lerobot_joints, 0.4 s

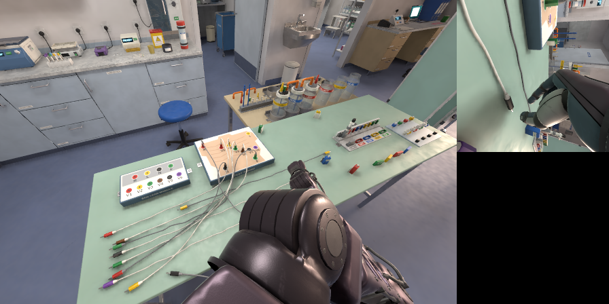R joints -47 11 54 116 -1 -50 -3, 65 -574 896, -41 -58 -71, 82 -58 0, 8, tips 13 24 105, 13 54 106, 5 36 62, -8 34 55, -18 33 50. Torso joints 762. Base. Head -56 48. Camera 92 -69 1482, 37 -56 -74, -83 -55 0
{"j1.pos": -46.9, "j2.pos": 10.7, "j3.pos": 53.7, "j4.pos": 115.5, "j5.pos": -1.5, "j6.pos": -49.7, "j7.pos": -3.4, "grip.pos": 10, "thumb_x.pos": 12.8, "thumb_y.pos": 24.4, "thumb_z.pos": 104.7, "index_x.pos": 12.9, "index_y.pos": 54.0, "index_z.pos": 105.6, "middle_x.pos": 5.2, "middle_y.pos": 36.2, "middle_z.pos": 62.4, "ring_x.pos": -8.1, "ring_y.pos": 33.6, "ring_z.pos": 55.2, "little_x.pos": -17.7, "little_y.pos": 32.9, "little_z.pos": 50.3, "t1.pos": 761.6, "forward.pos": 0.0, "left.pos": 0.0, "turn_left.pos": 0.0, "pan.pos": -56.5, "tilt.pos": 47.6}

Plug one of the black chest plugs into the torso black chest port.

{"j1.pos": -45.4, "j2.pos": 10.1, "j3.pos": 52.5, "j4.pos": 111.0, "j5.pos": -3.1, "j6.pos": -45.2, "j7.pos": -3.4, "grip.pos": 10, "thumb_x.pos": 12.2, "thumb_y.pos": 24.5, "thumb_z.pos": 104.1, "index_x.pos": 12.7, "index_y.pos": 54.0, "index_z.pos": 105.5, "middle_x.pos": 5.1, "middle_y.pos": 36.7, "middle_z.pos": 62.1, "ring_x.pos": -8.2, "ring_y.pos": 33.7, "ring_z.pos": 54.6, "little_x.pos": -17.5, "little_y.pos": 32.9, "little_z.pos": 50.5, "t1.pos": 761.6, "forward.pos": -0.1, "left.pos": 0.1, "turn_left.pos": 0.0, "pan.pos": -56.4, "tilt.pos": 47.6}
